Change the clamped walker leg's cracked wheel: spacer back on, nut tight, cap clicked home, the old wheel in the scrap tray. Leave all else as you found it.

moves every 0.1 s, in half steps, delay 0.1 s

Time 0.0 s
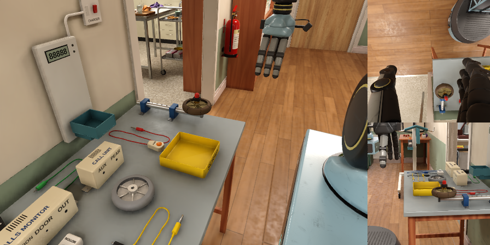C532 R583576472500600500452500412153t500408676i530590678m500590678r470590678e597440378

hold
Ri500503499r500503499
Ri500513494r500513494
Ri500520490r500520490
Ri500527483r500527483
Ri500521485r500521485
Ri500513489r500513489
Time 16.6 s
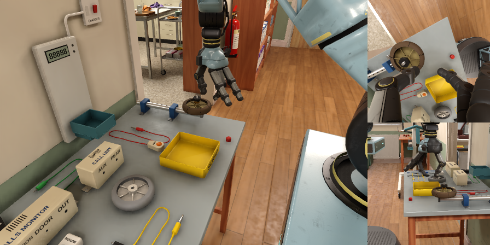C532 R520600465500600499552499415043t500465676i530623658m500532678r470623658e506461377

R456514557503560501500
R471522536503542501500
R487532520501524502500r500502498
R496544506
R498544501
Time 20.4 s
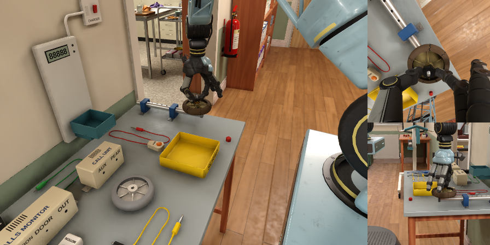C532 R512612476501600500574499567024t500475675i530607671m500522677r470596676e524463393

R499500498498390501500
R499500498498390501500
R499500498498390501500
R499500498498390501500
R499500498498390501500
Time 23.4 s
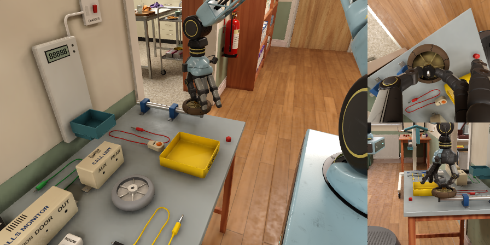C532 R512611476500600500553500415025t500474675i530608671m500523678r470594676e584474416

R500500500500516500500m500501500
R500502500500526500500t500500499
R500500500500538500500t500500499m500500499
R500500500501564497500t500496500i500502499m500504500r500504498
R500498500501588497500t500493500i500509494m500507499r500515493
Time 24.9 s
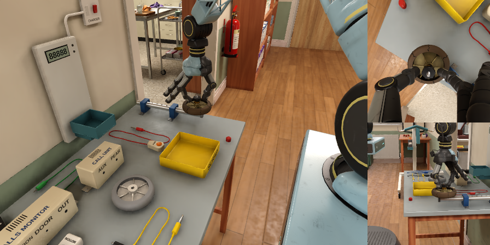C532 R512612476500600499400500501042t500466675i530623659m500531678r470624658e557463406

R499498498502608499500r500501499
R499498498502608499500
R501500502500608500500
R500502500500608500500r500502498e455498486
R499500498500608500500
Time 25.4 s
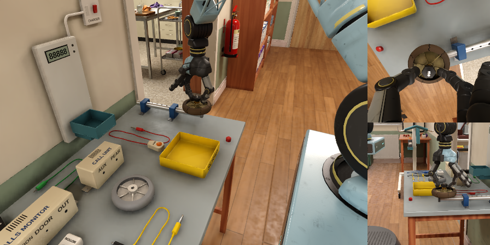C532 R512612476500600500442500581042t500466675i530623659m500531678r470623658e544461401

R499498498500610500500
R500500500499610498500
R500500500499608498500
R500500500502608499500
R500500500502608499500
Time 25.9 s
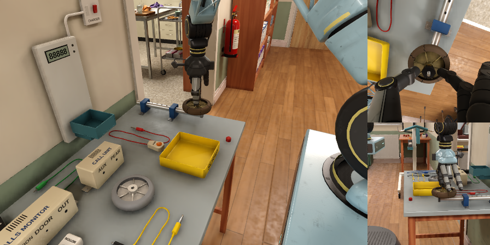C532 R512612476500600499533501594042t500466675i530623659m500531678r470623659e532461396

R499500498502608499500
R500500500500608500500
R500500500500608500500
R500500500499608498500
R500502500501608497500
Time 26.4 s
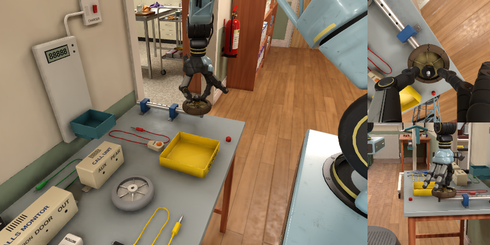C532 R512612476500600499596500529042t500466675i530623659m500531678r470623659e519464392

R499500498502608499500
R500498500502606499500
R500500500500604500500e457520485
R500502500500604500500
R500500500500604500500
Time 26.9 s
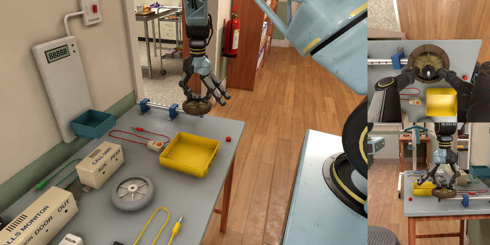C532 R512612476500600500580500440042t500466675i530623659m500531678r470623659e508469387

R500500500499602498500
R498502501499598498500
R500500500500570500500
R500498500502534499500
hold
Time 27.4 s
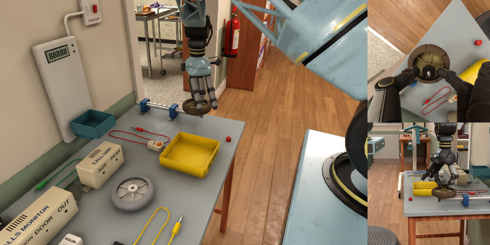C532 R512612476500600500525500403042t500466675i530623659m500531678r470623659e499474384

hold
hold
R502500499500496500500t500501500i500502498m500498500r500502498
R501500497498492501500t500504500m500496500
R499500498498490501500
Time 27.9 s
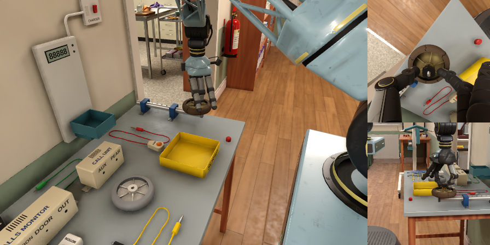C532 R512612476500600500527500404039t500467675i530622659m500529678r470622659e499474384

R500500500500490500500t500504501m500496501
R500500500500490500500t500504501m500496501
R500500500500488500500t500504500m500495500
R500498500500478500500t500505500m500494500
R500498500500464500500t500501499m500498499
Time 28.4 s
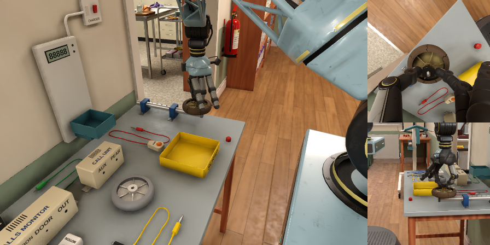C532 R512612476500600499538499408029t500472676i530622659m500525679r470622659e500473385

R500498500501436502500t500509497i500500499m500485495r500501499
R501500502501412502500t500518493i500497502m500472488r500497502
R500500500500398500500t500523491i500494505m500464483r500493505
R500498500500396500500i500494505r500493506
R500498500500396500500t500522491i500495503r500495503
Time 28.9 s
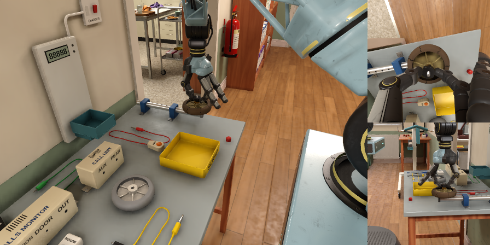C532 R512612476500600500590499456025t500475675i530614666m500522678r470612668e509468388

R500498500498394501500i500496503r500498502
R500498500498392501500i500496503r500496502
R500498500499390503500i500494503r500493504
R499498498501392502500i500498501r500493504
R499498498501392502500i500499501r500493504
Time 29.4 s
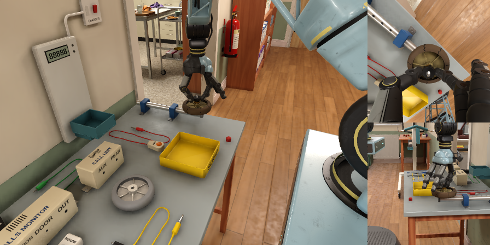C532 R512612476500600500589500546024t500475675i530606671m500522678r470604672e521464392

R499498498500392500500i500495503r500494503
R499498498498390501500i500496502
R499498498498392501500i500499500r500496502
R499498498498392501500i500499500r500496501
R499498498498392501500i500496502r500497501e560494522
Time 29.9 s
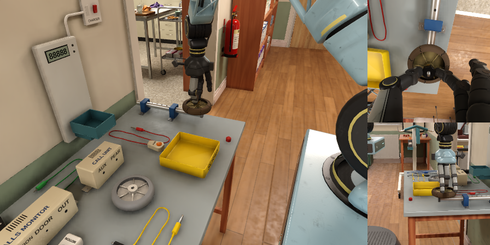C532 R512612476501600500514500599024t500475675i530603672m500522678r470597676e533461397

R499498498498390501500
R499498498498392501500i500495502r500499500
R499498498498392501500
R501498497498392501500i500497501
R501498497498390501500i500497501
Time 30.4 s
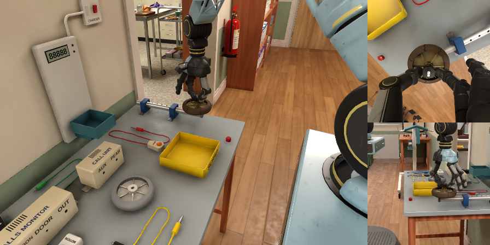C532 R512612476500600500428500569024t500475675i530597675m500522678r470594676e547461402

R501498497498392501500
R501498497498392501500
R501500497498392501500
R501500497498392501500
R501498497497392499500
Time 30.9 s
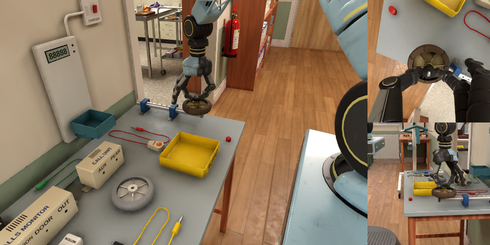C532 R512612476499600500402499482024t500475675i530594676m500522678r470594676e559463407

R501498497499392498500
R501500497500390500500
R501498497500392500500
R502498499498394501500
R502500499498396501500e553524519
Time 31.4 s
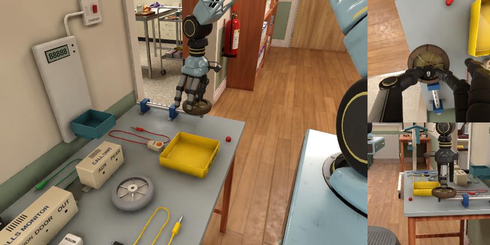C532 R512611476500600500457500410024t500475675i530594676m500522678r470594676e571467411

R502500499498396501500
R500498500500398500500
R499500498500398500500
R499498498501402502500
R500500500501432502500
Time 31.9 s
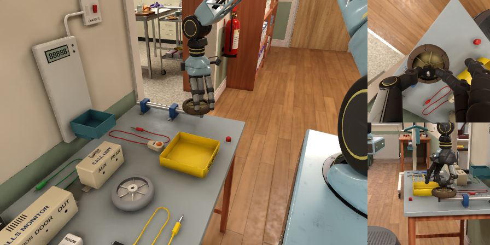C532 R512611476500600500542499409024t500475675i530594676m500522678r470594676e582473415

R500498500500470500500
R500498500500494500500
hold
hold
R500500500500504500500t500513495m500478491
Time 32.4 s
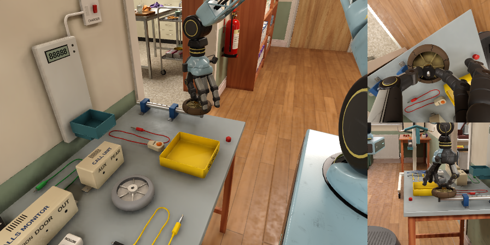C532 R512611476500600500554500416024t500475675i530594676m500522678r470594676e584474416

R500498500500508500500t500502499m500496499
R500498500500510500500t500499500m500501500
R500500500500514500500e500500500
R500500500500524500500t500499500
R500500500500538500500m500500499
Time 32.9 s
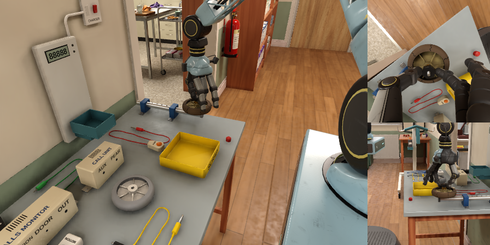C532 R512611476500600499545499411029t500473675i530594676m500525678r470594676e583474416

R499500498502564499500t500496500i500502499m500503500r500502499
R499500498502588499500t500493500i500514493m500507500r500514493
R500498500500602500500t500493500i500517491r500520489
R500498500500604500500t500497501i500516490m500504500r500517490
R500500500500604500500i500516489m500501500r500514491
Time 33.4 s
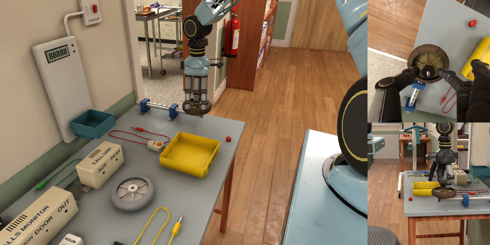C532 R512611476500600500474500404043t500466675i530610668m500531678r470612667e574468412

R499500498499604498500t500501500i500513491r500511492
R502498499499606498500t500501500i500509493r500508494e456482483
R500500500501606497500r500504496
R500500500502608499500i500502498
R500500500502608499500
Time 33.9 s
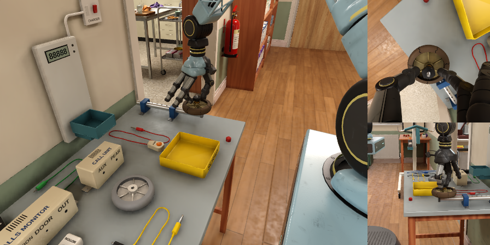C532 R512612476500600500407500463042t500467676i530623658m500532678r470624658e562464408

R502500499500610500500i500502498
R502498499499608498500i500503497
R500498500499608498500
R500500500502608499500
R500500500502608499500
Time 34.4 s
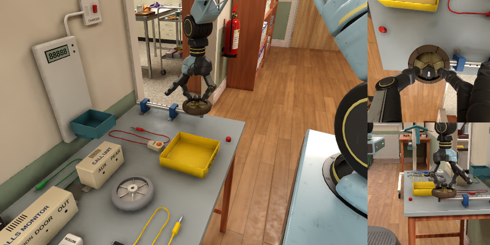C532 R512612476500600500416500554042t500467676i530622659m500532678r470624657e549461403

R499500498500608500500
R499500498500608500500
R500500500500610500500e455500484
R500498500499608498500
R500500500499608498500
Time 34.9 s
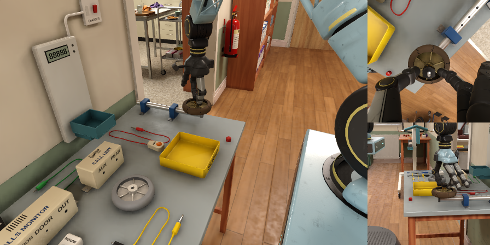C532 R512612476499600499495501600042t500467676i530622659m500532678r470625657e537461398

R499502498501608497500
R499500498502608499500
R499498498502608499500
R500500500500608500500
R498502501500608500500
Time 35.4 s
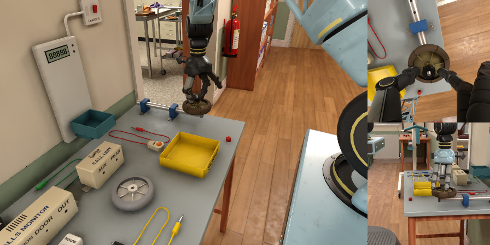C532 R512612476500600500578501562042t500467676i530622659m500532678r470625657e524463393

R500500500499608498500
R500500500501610497500
R499500498501608497500
R500500500502606499500
R500500500500604500500e462518485
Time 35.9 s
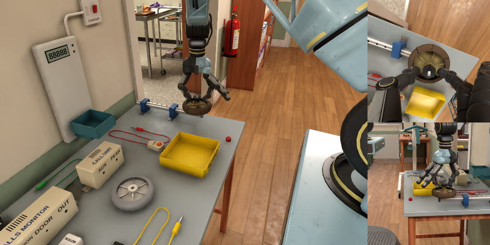C532 R512612476500600500596500473042t500467676i530622659m500532678r470625657e511467388

R500500500500604500500
R500500500500602500500
R500500500500602500500
R500502500499600498500
R500500500499572498500
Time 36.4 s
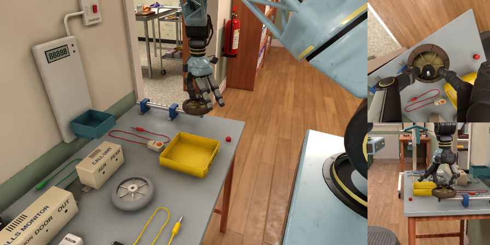C532 R512612476500600499539500408042t500467676i530622659m500532678r470625657e501473385

R499500498500534500500
hold
hold
hold
R500500500501494497500t500502500i500503497m500497500
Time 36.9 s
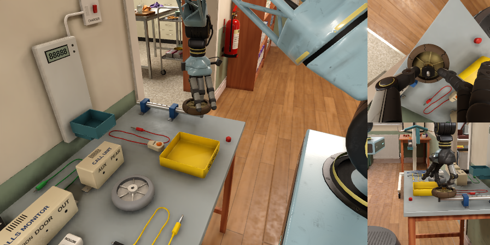C532 R512612475499600499525500403042t500467676i530622659m500532678r470625657e500474384

R501498502501492497500t500505500m500495500
R498498501500490500500m500495500
R500498500500490500500t500505500i500503497m500495500
R500500500500490500500t500505500m500495500
R500500500500488500500t500505500m500495500
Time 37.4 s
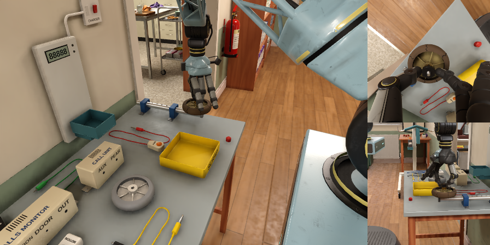C532 R512612476500600500533500405030t500472676i530621660m500525678r470625657e500473384

R500498500500478500500t500501500m500498500
R501498502500464500500t500509497i500502498m500486495r500497503
R500500500500436500500t500517493i500498501m500472488r500493506
R501500502500412500500t500523490i500495504m500464483r500493506
R501498502498398501500i500494505r500492506
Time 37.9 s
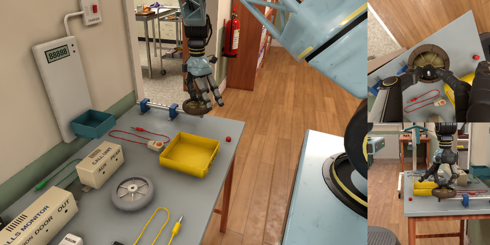C532 R512612476501600500569499428025t500475675i530615665m500523678r470619662e505470386

R501498502498396501500t500522491i500495504r500492506
R501498502500396500500i500496503r500492506
R501496502501394502500r500492505
R500498500501392502500i500498501r500492505
R501498502498390501500i500498501m500464483r500492505
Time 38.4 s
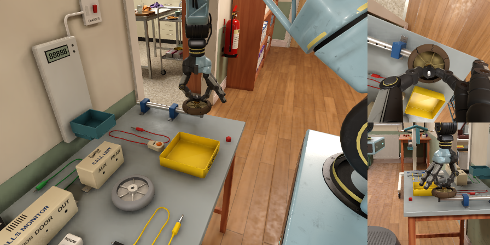C532 R512612476501600500599500511025t500475675i530609670m500523678r470607670e517465390

R499498503498390501500r500492505
R499498503498392501500i500496502r500493504
R499498503499392503500
R498498501501392502500i500495503
R498498501499392503500i500495503
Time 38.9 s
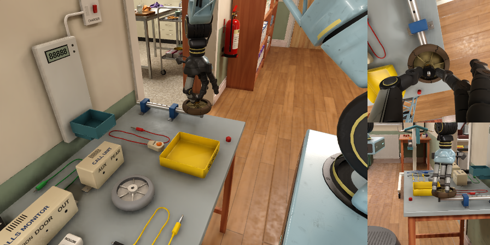C532 R512612476501600500549500587025t500475675i530604672m500523678r470598675e529462395

R498498501498390501500
R498498501498390501500
R498498501498392501500
R498498501498392501500
R497498499498390501500
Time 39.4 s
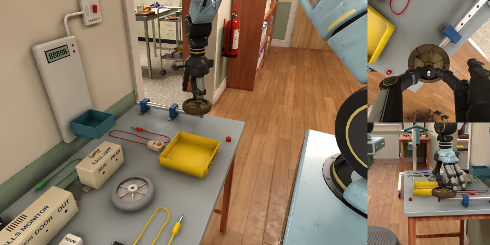C532 R512611476501600500459501591025t500475675i530600675m500523677r470598675e541461400

R497498499498390501500
R497498499498392501500e557504521
R497498499498392501500
R499498498498392501500
R499498498498392501500
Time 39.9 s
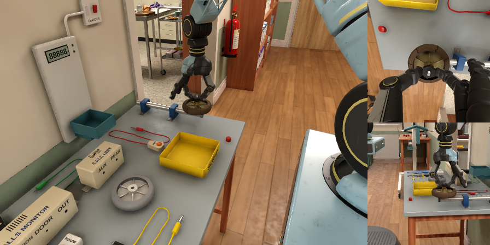C532 R512611476500600500402500519025t500475675i530600675m500523677r470598675e554462405

R499498498498392501500
R499498498498390501500
R499498498498390501500
R499498498500392500500
R499498498500394500500
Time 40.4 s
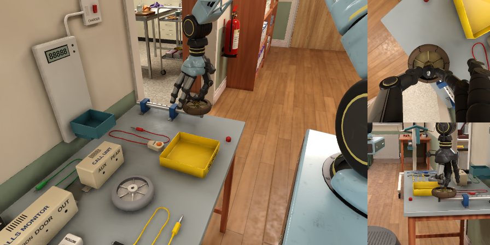C532 R512611476500600500427500432025t500475675i530600675m500523677r470598675e566465409

R502498499500394500500
R502498499498396501500
R500498500498396501500e552526519
R500498500500396500500
R500500500500398500500
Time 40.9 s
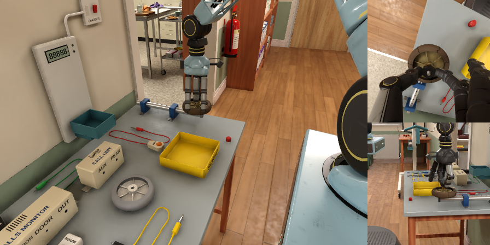C532 R512611476500600500510500400025t500475675i530600675m500523678r470598675e578471414

R500498500500402500500
R500498500498432501500
hold
R501498502501494502500
hold
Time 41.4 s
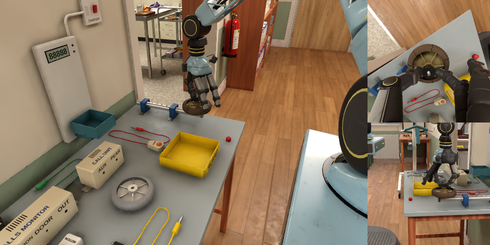C532 R512611476500600500555499416025t500475675i530600675m500523678r470598675e584474416

hold
R498498501500506500500t500514495m500478491
R500498500500508500500t500502499m500496499
R500498500500512500500t500499500m500500501
R500500500500516500500m500499500
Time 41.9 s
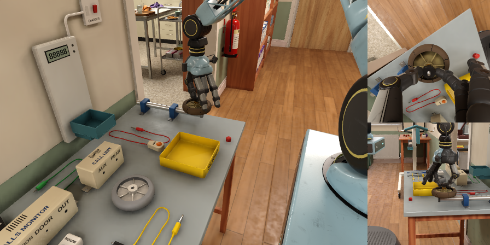C532 R512611476500600500552500414028t500474675i530600675m500525678r470598675e584474416

R500500500500526500500t500499500m500500499
R500500500500538500500m500500499
R500500500502562499500t500496500m500503499e476486492
R500500500502586499500t500493500i500511493m500506500r500512493
R500500500500600500500i500514491r500516490
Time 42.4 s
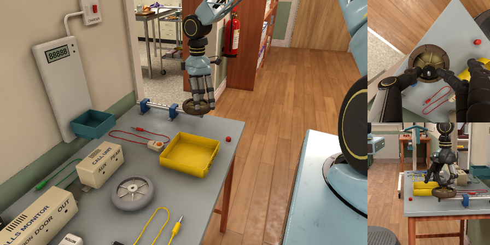C532 R512611476500600500511500401035t500470675i530602673m500528678r470601674e579471414

R500498500500602500500t500497500i500514490m500503500r500516490
R500498500499604498500i500514490r500514490
R499500498501604497500i500511491r500511491
R500500500502606499500i500508494
R502500499502606499500i500503497r500504496
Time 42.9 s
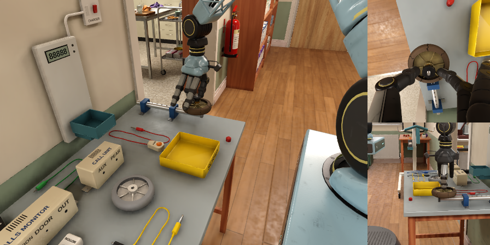C532 R512611476500600500428500430041t500467675i530621661m500531678r470621660e566465409

R502498499500606500500i500503497r500505496
R500500500500606500500i500505496
R499500498500606500500r500503497
R500500500501608497500i500504496
R500498500501610497500i500501499e452492483
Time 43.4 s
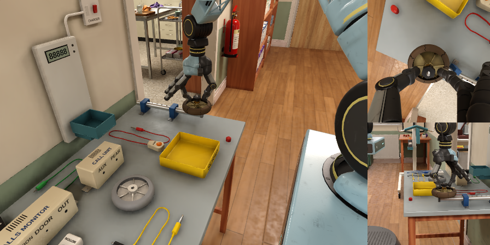C532 R512611476500600500401500516041t500467675i530625657m500531678r470624657e554462405

R500500500502612499500
R502500499500612500500
R499500498500612500500
R497500499500612500500
R500500500502610499500
